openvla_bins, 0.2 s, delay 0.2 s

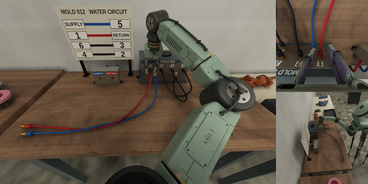R 75 -136 595, -1 60 80, -100 3 -3, 36. Base. Head -2 40. Camera 416, 0 -76 -64

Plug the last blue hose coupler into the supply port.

97 139 109 129 111 114 76 128 128 128 128 128
